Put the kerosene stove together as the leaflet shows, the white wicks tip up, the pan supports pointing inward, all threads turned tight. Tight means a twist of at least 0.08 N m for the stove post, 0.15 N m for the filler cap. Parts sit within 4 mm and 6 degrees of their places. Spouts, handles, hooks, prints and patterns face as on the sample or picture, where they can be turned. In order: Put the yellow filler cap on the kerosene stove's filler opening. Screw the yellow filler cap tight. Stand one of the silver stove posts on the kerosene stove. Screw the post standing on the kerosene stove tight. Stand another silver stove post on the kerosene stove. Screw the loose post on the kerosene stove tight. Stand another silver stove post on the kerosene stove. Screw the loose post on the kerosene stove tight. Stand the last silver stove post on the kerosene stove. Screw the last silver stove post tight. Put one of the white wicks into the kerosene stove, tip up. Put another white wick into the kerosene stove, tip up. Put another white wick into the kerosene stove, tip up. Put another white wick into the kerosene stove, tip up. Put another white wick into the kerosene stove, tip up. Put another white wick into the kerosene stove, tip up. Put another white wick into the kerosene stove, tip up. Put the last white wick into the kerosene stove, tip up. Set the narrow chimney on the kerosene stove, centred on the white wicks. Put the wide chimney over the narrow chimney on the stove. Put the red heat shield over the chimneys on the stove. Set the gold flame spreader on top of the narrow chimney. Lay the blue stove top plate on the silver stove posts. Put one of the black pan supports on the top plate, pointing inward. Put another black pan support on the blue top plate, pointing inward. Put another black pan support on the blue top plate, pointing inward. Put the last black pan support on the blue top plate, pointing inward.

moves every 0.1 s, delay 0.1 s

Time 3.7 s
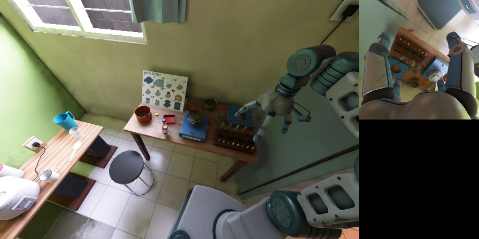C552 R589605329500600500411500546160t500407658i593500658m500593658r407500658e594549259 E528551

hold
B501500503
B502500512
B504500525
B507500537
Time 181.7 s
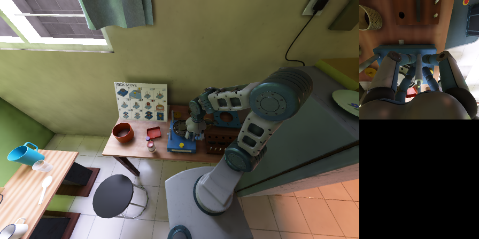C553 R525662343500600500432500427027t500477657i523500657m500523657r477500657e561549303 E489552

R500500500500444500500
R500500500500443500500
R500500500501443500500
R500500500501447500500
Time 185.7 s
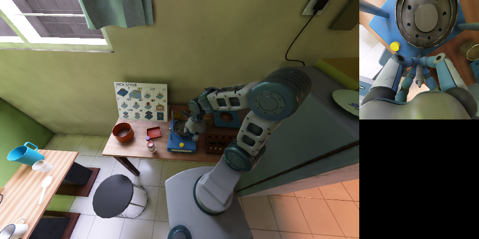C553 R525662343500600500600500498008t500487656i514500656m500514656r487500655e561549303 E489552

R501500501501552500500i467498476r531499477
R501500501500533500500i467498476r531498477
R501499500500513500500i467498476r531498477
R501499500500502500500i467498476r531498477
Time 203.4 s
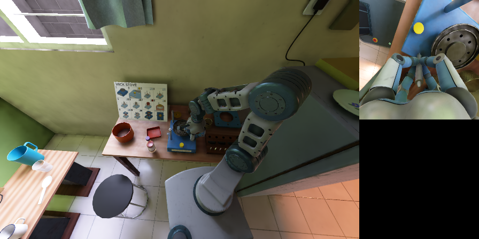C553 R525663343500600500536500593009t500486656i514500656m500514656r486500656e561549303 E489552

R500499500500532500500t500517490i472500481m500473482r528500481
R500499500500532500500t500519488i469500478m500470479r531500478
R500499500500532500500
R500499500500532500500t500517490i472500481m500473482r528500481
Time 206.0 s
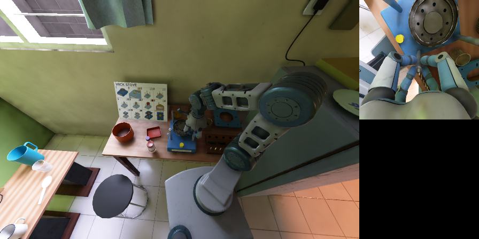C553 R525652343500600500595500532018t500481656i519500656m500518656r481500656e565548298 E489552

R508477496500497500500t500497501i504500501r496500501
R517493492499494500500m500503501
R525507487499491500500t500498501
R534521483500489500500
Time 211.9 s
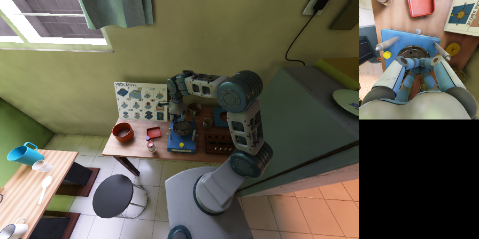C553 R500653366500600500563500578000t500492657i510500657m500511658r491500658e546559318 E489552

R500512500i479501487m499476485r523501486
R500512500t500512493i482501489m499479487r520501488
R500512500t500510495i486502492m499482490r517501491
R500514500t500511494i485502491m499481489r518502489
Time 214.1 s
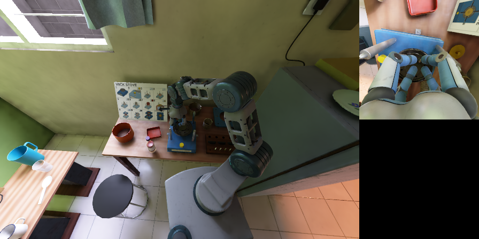C553 R500660366499600500563500578024t500478657i522500657m500522657r479500657e545560319 E489552

R539483494500502500500t500501500
R549492492
R554498490499502499500
R555502485
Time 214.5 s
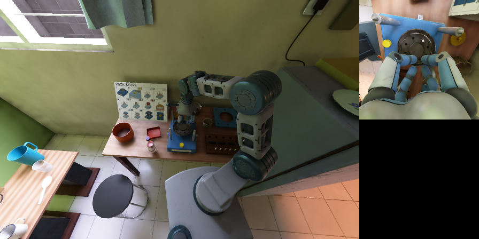C553 R515652364499600501565500576023t500479657i521500657m500521657r479500657e556555312 E489552

R553503480500501499500
R549503473500502500500
R545503466
R541504461
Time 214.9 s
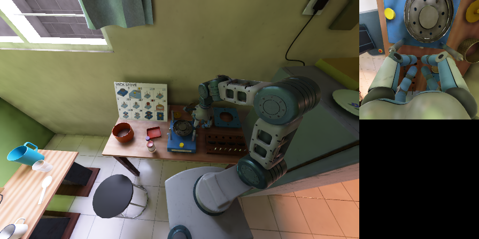C553 R538653355499600501566500575023t500479657i521500657m500521657r479500657e567552300 E489552

R536505457500501499500
R531511458499502499500
R527521463499502500500
R520530472499502500500e501503489
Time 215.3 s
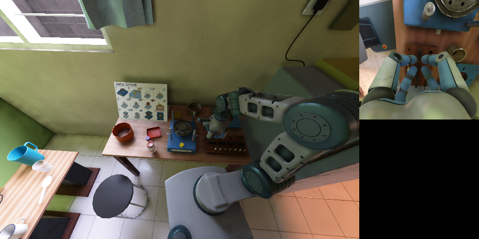C553 R553656338500600501568500573023t500479657i521500657m500521657r479500657e576549284 E489552

R513535482e494506503
R506532490e492507512
R502524497500501500500
R501514499
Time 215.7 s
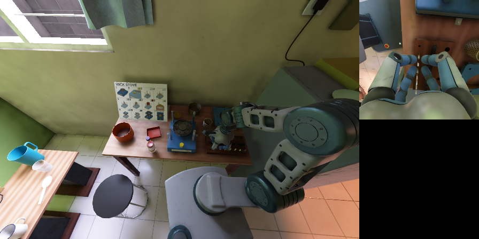C553 R560669330500600500569500572023t500479657i521500657m500521657r479500657e574551283 E489552

hold
R500501500
hold
hold
R500505500t500505500i496500500m500495500r505500500
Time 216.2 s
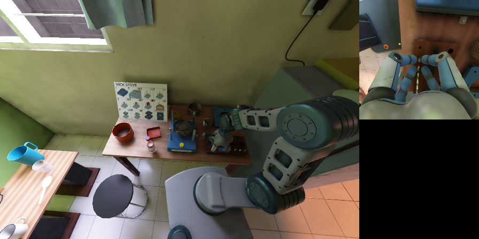C553 R560673329500600500570500572023t500479657i521500657m500521657r479500657e574552286 E489552

R500510500
R500511501t500505500i495500500
R500508500t500505500i495500500m500495500r505500500
R500505500t500505500i495500500m500495500r505500500
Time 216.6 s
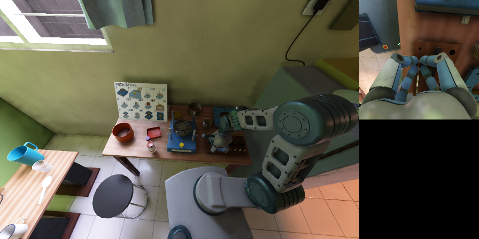C553 R560676329500600500570500571014t500484657i517500657m500517657r483500657e573553289 E489552

Rt500505500i495500500m500495500r505500500
Rt500505500i495500500m500495500r505500500
Rt500505500i495500500m500495500r505500500
Rt500502500i494500500m500499500r506500500
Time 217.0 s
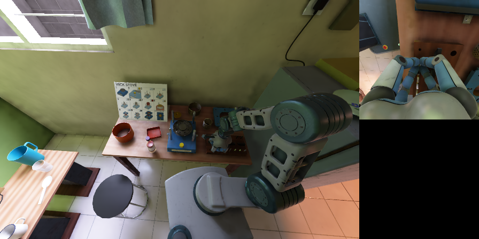C553 R560677329500600500570500572005t500489658i512500658m500512658r487500658e572553290 E489552

Rt500503499i497500499m500497499r503500499
R500499500t500508495i490500494m500488493r510500494
R500497500t500513492i482500488m500480488r518500488
R500491500t500516490i477500484m500475484r523500484
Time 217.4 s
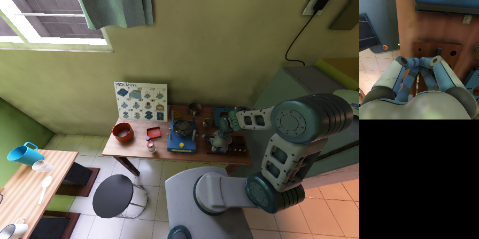C553 R560677329500600500570500572002t500490658i511500658m500512658r490500658e573553290 E489552

R499483500m500476485r522500486
R498472502i478500486r521500486
R496463505500502500500t500514492m500477485
R491460512500503500500
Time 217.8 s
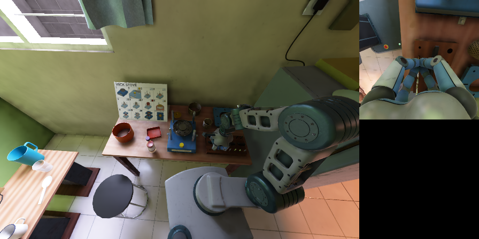C553 R560670330500600500570500572000t500492657i510500657m500511658r491500657e574551284 E489552

R483462520500503500500
R475471530499504500500
R469479537499504500500
R464486539500504500500
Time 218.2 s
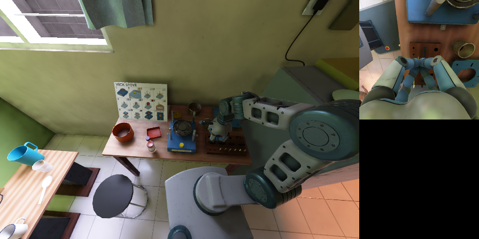C553 R553655338500600500573500568000t500492657i510500657m500511658r491500657e575549282 E489552

R460489537500504500500
R456491532500504500500
R453491526500504500500
R450491518501504500500e477509524
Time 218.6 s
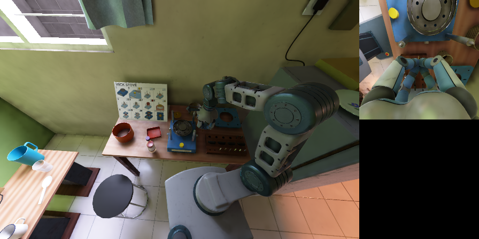C553 R536649352500600499577500564000t500492657i510500657m500511658r491500657e568552297 E489552

R448491512501504500500
R447492506500504500500
R448495504500503500500
R456502502501503500500
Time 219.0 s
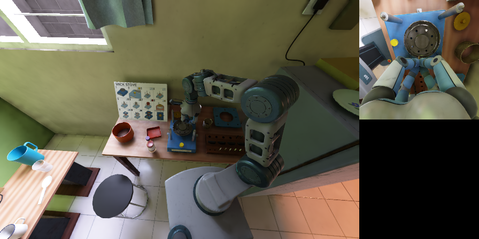C553 R515645358500600500581500559000t500492657i510500657m500511658r491500657e558554306 E489552

R466508500501503501500
R479511500
R491512500
R498509500
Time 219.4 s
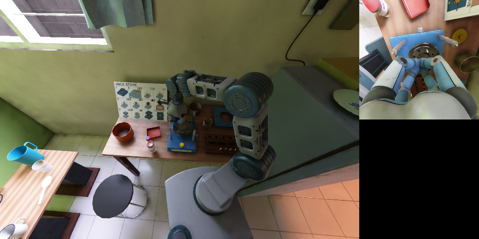C553 R500648358500600500583500556000t500492657i510500657m500511658r491500657e549557312 E489552

R500506500500500500500
Ri478501486m501476485r521501487
R500501500i478501486m501476485r521501487
Ri478501486m501476485r521501487
